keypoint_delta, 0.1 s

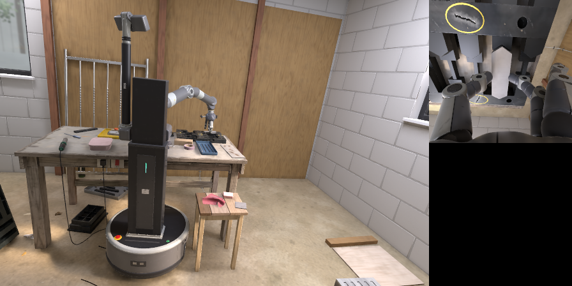R 13 537 2268, 5 100 0, -18 1 98, 32, tips 0 -29 175, 30 108 170, 0 26 178, -30 95 176. Base. Camera 600, 3 28 96, 99 -11 0

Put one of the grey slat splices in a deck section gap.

R496501499499501516505500486t500513496i500500500m500480493r500500500 B500500500
